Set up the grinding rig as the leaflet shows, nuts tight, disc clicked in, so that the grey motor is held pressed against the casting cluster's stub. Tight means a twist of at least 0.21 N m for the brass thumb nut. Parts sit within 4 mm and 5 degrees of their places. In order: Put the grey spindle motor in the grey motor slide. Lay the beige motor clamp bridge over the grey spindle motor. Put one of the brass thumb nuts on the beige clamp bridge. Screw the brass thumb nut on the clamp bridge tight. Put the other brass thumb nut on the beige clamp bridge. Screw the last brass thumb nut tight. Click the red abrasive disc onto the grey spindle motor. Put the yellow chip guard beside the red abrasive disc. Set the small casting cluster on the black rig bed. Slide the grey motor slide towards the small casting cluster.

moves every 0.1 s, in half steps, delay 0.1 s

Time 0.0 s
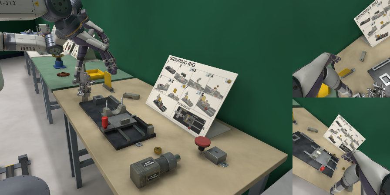C523 R454544412500600500583500556096t515488623i521606624m504606625r487607622l472604602e378501337 L429542528500600500417500444096t515512623i521394624m504394625r487393622l472396602e358545555

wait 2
Ri501500500r500489501l500498501
Ri502500500m501500500r500458494l502476507
Ri502500500m502500500r502437467l506446496
Rm502500500r503450448l507439468
Rl505462455
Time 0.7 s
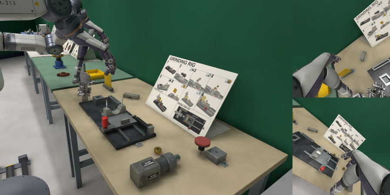C523 R454544412500600500583500556096t515488623i523605624m505606625r488562613l474576609e378501337 L429542528500600500417500444096t515512623i521394624m504394625r487393622l472396602e358545555

Rl501489465
Rl500500486
Rt500501500i500499500m500499500r500501495l500501494
R503502497500502500500t500512501i500487501m500488500
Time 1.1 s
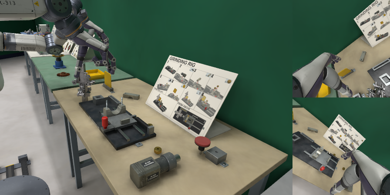C523 R454544412500600500583500556096t515488623i523606624m506606625r490539571l478538563e378501337 L429541528500600500417500444096t515512623i521394624m504394625r487393622l472396602e358545555

R508508493500508500500i501492501
R518516484500516500500t500507501i501494500m500490500
R529524475500526500500t500504500i500497500
R542534466500538500500t500511501i499493501m500495500r500500499l500501499
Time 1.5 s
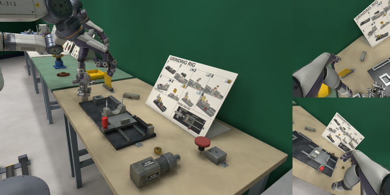C523 R455546411500600500586500551081t515499624i524596625m506595625r490540566l478539560e378500338 L429541528500600500417500444096t515512623i521394624m504394625r487393622l472396602e358545555

R551544458500548500500t500501500i500499500m500499500
R557550453500552500500t500511500i500494500m500494499r500500498l501500499
R560552450500554500500t500496500i500501500m500501500r500500501l501500501
R560552450499556498500i500501500r500500501
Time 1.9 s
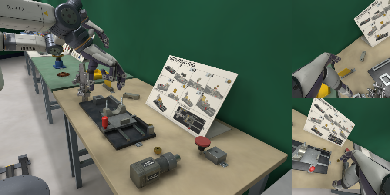C523 R465554402500600500598500522071t515505625i524591626m506591625r490540565l479539559e381496341 L429541528500600500417500444096t515512623i521394624m504394625r487393622l472396602e358545555

R562552449499556498500t500494499
R562552449499556498500
R560554447500556500500e557528519
R560554447500558500500
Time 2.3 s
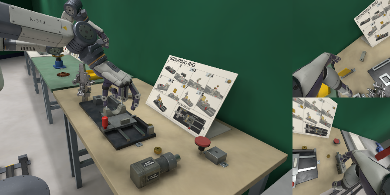C523 R478565392500600500598500482075t515502624i524592626m506592625r490540566l479539560e391498344 L429541528500600500417500444096t515512623i521394624m504394625r487393622l472396602e358545555

R562552449499558498500
R560552450499556498500e562542525
R559552449500554500500e561528537
R554548453500550500500
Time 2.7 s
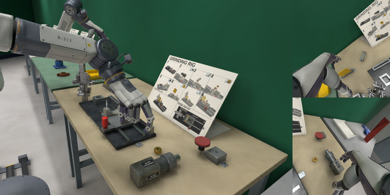C523 R491576381500600500583500444075t515501624i524592626m506592625r490540566l479539560e403506349 L429541528500600500417500444096t515512623i521394624m504394625r487393622l472396602e358545555

R551544458499546498500
R542544466497538500500
R528548478499526498500
R515544487499516498500
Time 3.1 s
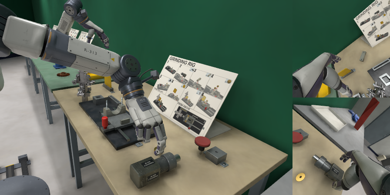C523 R501586372500600500560500420075t515501624i524592626m506592625r490540566l479539560e415508359 L429542528500600500417500444096t515512623i521394624m504394625r487393622l472396602e358545555

R505532493
R502518499
hold
hold
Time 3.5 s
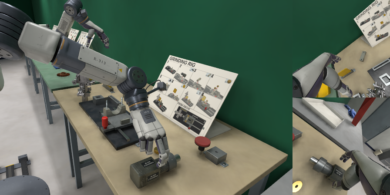C523 R503593371500600500555500416075t515501624i524592626m506592625r490540566l479539560e419510363 L429541528500600500417500444096t515512623i521394624m504394625r487393622l472396602e358545555

R500500500
hold
R499502498t500502501i500501500
R499510498501500502500t500507501i500499500m500498500r500500499l500500499
R500522497t500501500i500498500r500499500
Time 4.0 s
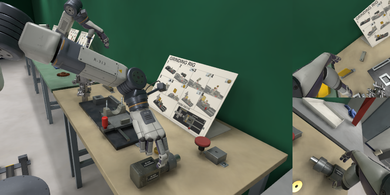C523 R503594371500600500555500416075t515502624i524592626m506592625r490540566l479539560e419510363 L429541528500600500417500444096t515512623i521394624m504394625r487393622l472396602e358545555

R500536497t500506500m500497500r500500499
R499546498t500502500i500497500m500496500r499500500
R500540500t500504500i500496500m500495500
R500526500t500503500i500496500m500495500l500500501
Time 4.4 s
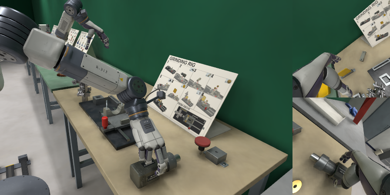C523 R503601370499600500555501416066t515508625i523589626m506588625r490540566l479539559e421513364 L429542528500600500417500444096t515512623i521394624m504394625r487393622l472396602e358545555

R500512500t500503500i500496500m500495500
Rt500503500i500496500m500495500r501500500
Rt500503500i500496500m500495500
Rt500503500i500496500m500495500
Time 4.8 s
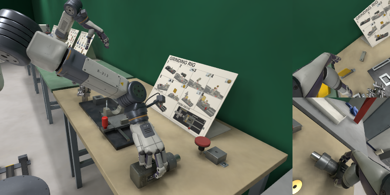C523 R503604370500600500555500416057t515511625i523584626m506582625r490540566l479539560e422514365 L429541528500600500417500444096t515512623i521394624m504394625r487393622l472396602e358545555

Rt500499500i500495500m500495500
Ri500495500m501500500
Ri500495500
Rt500510499i500495499m500494498l500500499
Rt501528495i499487498m499486496r500500497l500500497
R500502503t503543488i498479495m499479493
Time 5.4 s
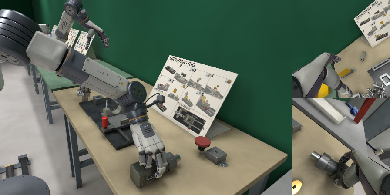C523 R503604370500600500555500416053t515511625i524579626m507579625r490540566l479539560e422514365 L429541528500600500417500444096t515512623i521394624m504394625r487393622l472396602e358545555

R501500504t504545486i498477495m499478493r500500497l501500497
R501500504t504545485i498475494m499476492r500500497l501501498
Rl501501498
Rr500500497l500500498
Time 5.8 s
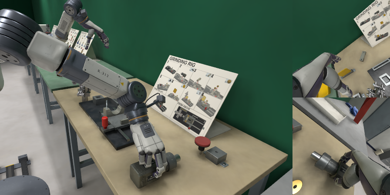C523 R503604370500600500555500416049t515514624i523578625m506578625r491540562l479540556e422514366 L429541528500600500417500444096t515512623i521394624m504394625r487393622l472396602e358545555

Rl500500498
Rr499500497l500500498
hold
Rr500501498l500501498
hold
R501490502
R501476504r499501499l500501499
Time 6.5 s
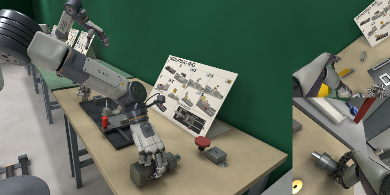C523 R503604370500600500555500416049t515514624i523578625m506579625r490541557l478541552e422514366 L429541528500600500417500444096t515512623i521394624m504394625r487393622l472396602e358545555

R496458514500492497500
R490436528500484497500
R476424548503470497500r500502499
R467410566503458497500
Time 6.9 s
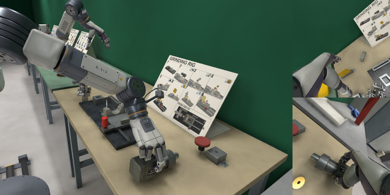C523 R503599373500600500559501419049t515514624i523578625m506578625r490542556l478542551e419512362 L430542528500600500417500444096t515512623i521394624m504394625r487393622l472396602e358545555

R461410580504448499500e454486453
R462412587504444499500e457488460
R457418591504442499500e463494466
R456422592506442498500e468496472
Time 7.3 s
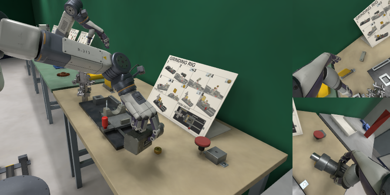C523 R495583388500600502583502444049t515514625i523578625m506578625r490543556l478542551e410509353 L429542528500600500417500444096t515512623i521394624m504394625r487393622l472396602e358545555

R454434593506442498500e476496481
R454444596507442499500e485496489
R452458600506442500500e495498497
R454468602507442499500e503498503
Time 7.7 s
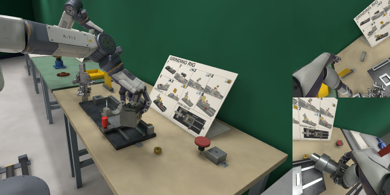C523 R486571407499600505598502482049t515514625i523578625m506578625r490543556l478542551e405508349 L429542528500600500417500444096t515512623i521394624m504394625r487393622l472396602e358545555

R451484602507442499500e509496511
R451494604507442499500e516490518
R449504606504444499500e522484528
R452512600504448499500e527484534
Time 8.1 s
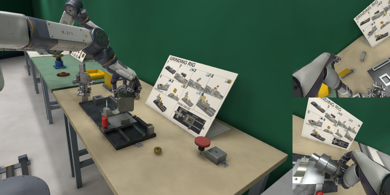C523 R476569428496600507597502524049t515514625i523578625m506578625r490543556l478542551e406506351 L429542528500600500417500444096t515512623i521394624m504394625r487393622l472396602e358545555

R460528585506458500500e529488536
R472540559506470500500e526496530
R482552534506482500500
R492552515
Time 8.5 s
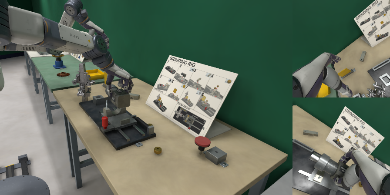C523 R468576445495600507585501553049t515514625i523578625m506578625r490543556l478542551e412503358 L429542528500600500417500444096t515512623i521394624m504394625r487393622l472396602e358545555

R498538504503498500500
R498522501
hold
R497496500
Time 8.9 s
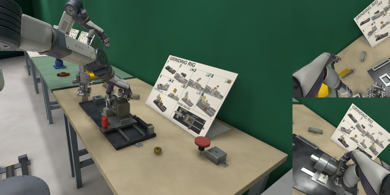C523 R467586447494600508583500556049t515513625i523578625m506578625r490543556l478542551e415505361 L430542528500600500417500444096t515512623i521394624m504394625r487393622l472396602e358545555

hold
hold
hold
R497490500
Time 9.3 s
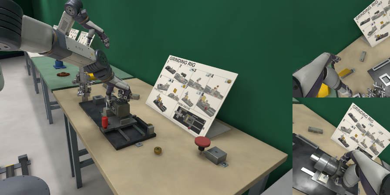C523 R467587447494600508583500556049t515513625i523578625m506578625r490543556l478542551e416506361 L429542528500600500417500444096t515512623i521394624m504394625r487393622l472396602e358545555

hold
R497494500
R498496501500502500500
R498498501498502501500
R498498501
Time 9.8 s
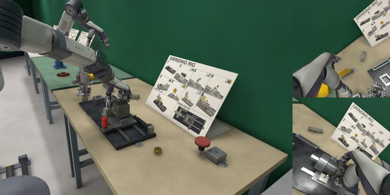C523 R467587447494599508583500556049t514513625i523578625m506578625r490543556l478542551e416506361 L429542528500600500417500444096t515512623i521394624m504394625r487393622l472396602e358545555

R498502501
R498502501
R497502500
R497502500
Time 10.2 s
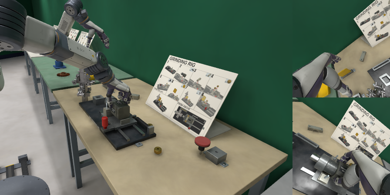C523 R468589448494600507583501556049t515513625i523578625m506578625r490543556l478542551e417506363 L429542528500600500417500444096t515512623i521394624m504394625r487393622l472396602e358545555

R497502500m500477493
R497500500
R497500500
R497502500
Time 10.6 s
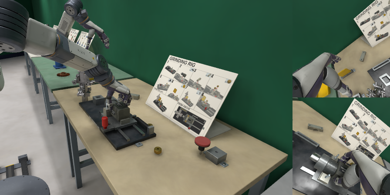C523 R468592447494600507583501556049t514514625i524578625m506578625r490543556l478542551e417507363 L429542528500600500417500444096t515512623i521394624m504394625r487393622l472396602e358545555

R498502501
R498502501
hold
hold
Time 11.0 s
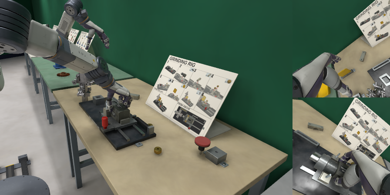C523 R468593448494600507583501556049t514513624i524578625m507578625r490543556l478542551e418507363 L429542528500600500417500444096t515512623i521394624m504394625r487393622l472396602e358545555

hold
R497502500t504535491i498481496m499482495
Rt501512499i499494499m500494499
Rt500499500i500501500m500501500
Rt500497500i500503500m500503500
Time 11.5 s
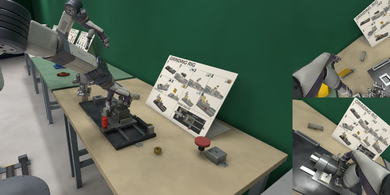C523 R468594448494600508583501556050t514513625i523578625m506578625r490543556l478542551e418507363 L429542528500600500417500444096t515512623i521394624m504394625r487393622l472396602e358545555

Rt500496499i500505500m500505500
Rt501487499i500514500m500514500r500498504l501498502
Rt501491500i500511500m500511500l500499503
Rt501496500i500504500m500504500r500498507l501498506
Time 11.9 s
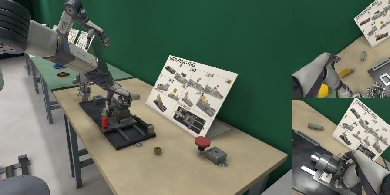C523 R467594448494600508583501556064t514507624i523585626m506585625r490543556l478541551e418507364 L429542528500600500417500444096t515512623i521394624m504394625r487393622l472396602e358545555

Rt500502500r500500504l500499504
Rt500503500r500500502 Lr500502500
Rr500500502l500500502 Li501500500m501500500r500520501l501508504
Li502500500r501551487l503537506
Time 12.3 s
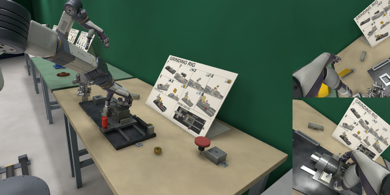C523 R467594448494600508583501556072t515503624i523590626m506590625r490541563l478540557e418507363 L429542528500600500417500444096t515512623i521394624m504394625r487394622l472396602e358545555

Rr500500502 Li502500500m502500500r502562457l507561486
Rr500500502l501500501 Lr502541448l506553460
Lr502514463l504526456
Rl500500501 Lr501501487l500503474
